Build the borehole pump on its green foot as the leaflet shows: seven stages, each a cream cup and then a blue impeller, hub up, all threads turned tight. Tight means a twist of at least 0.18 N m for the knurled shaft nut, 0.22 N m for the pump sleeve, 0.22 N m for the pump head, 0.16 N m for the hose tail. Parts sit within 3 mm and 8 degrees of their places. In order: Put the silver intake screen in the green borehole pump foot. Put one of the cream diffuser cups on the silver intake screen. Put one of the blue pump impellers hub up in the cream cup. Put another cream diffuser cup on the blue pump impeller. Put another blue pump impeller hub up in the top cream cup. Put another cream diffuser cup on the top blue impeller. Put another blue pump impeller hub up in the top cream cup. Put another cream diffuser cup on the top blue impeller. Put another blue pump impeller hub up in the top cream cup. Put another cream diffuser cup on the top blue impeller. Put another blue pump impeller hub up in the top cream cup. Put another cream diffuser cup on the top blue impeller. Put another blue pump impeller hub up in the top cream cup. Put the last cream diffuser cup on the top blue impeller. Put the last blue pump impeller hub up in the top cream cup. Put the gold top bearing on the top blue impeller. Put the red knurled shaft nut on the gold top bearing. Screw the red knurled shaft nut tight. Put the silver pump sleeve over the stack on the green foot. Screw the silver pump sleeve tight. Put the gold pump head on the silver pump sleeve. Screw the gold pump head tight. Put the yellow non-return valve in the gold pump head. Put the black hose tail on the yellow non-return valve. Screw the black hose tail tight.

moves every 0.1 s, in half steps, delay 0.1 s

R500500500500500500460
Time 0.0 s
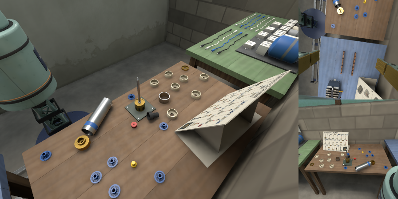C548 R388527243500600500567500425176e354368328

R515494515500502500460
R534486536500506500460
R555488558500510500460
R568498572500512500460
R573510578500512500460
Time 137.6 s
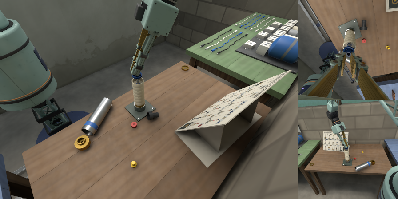C548 R482584363463593492520500402015e449407378

R500518500
R500536500
R502538499
R500526500
R500520500
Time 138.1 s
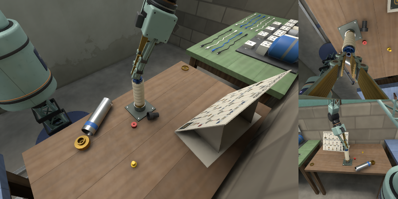C548 R482591362463593493520500402015e452411377

R500518500
R500512500
hold
hold
hold
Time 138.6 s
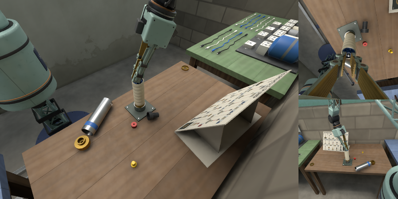C548 R482594362464593493520500402015e453413377

R500500500500500500514
hold
hold
hold
hold
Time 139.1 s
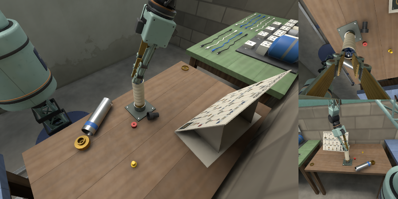C548 R482593362464593493520500402029e453413377

hold
R500470500
R503440505500500500540
R524440530501502497540
R550464557500502496500
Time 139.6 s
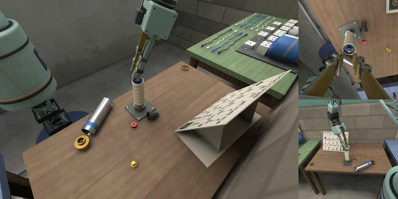C548 R483584365466594493520500402043e448406379

R567490575499504494500
R566504582501504493500
R568516581502504492500
R570520580504504491500
R567524579503504489500
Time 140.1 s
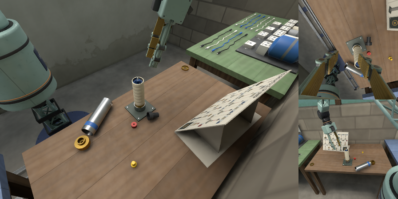C548 R500584384470595493517498401070e452409390

R567528579505504488500
R564532579505504488500
R566536578505504488500
R566540578504504486500
R565542576502504487500
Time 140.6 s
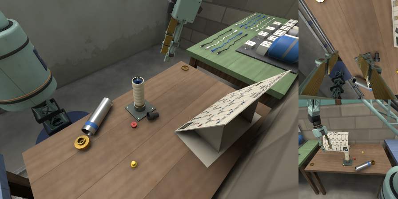C548 R518592405477597496513499401070e459419402

R562542575503504489500
R562546575504504486500
R561552573504504486500
R561552572504504486500
R561558569504504486500
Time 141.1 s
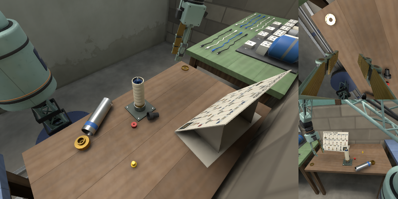C548 R536606427486599497509498400070e468436417

R559560568504504486500
R556562567504504486500
R555566566504504486500
R553572562504504486500
R547576556504504486500
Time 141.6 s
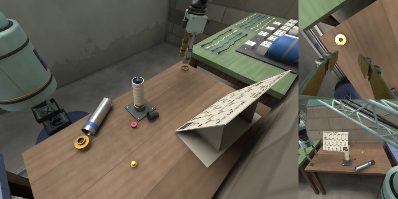C548 R550621443492600498506499400070e474451426

R536574544504504486500
R524564530
R512538514502502492500
R504516503
R500500500
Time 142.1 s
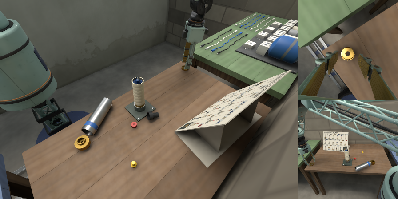C548 R557636451498600499503499400070e478467432

hold
hold
hold
R503516501
R504532503
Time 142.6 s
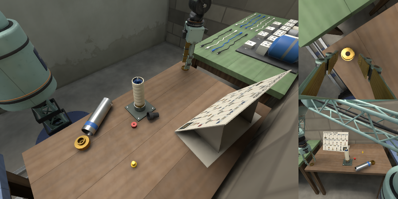C548 R557637451500600500503500400070e479467432

R502536503
R501524502
R503510501501500497500
hold
hold
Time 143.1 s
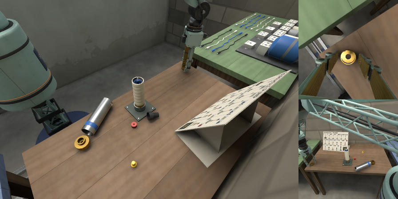C548 R558642452500600500503500400070e480472433

R499500498500500500473
hold
hold
hold
hold
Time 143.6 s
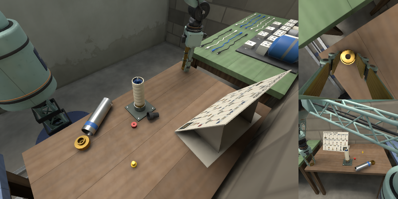C548 R558642452500600500503500400051e480471432

hold
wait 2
R496468497
R491434491500502500500
R477412476500504500500
R466414459501504502500
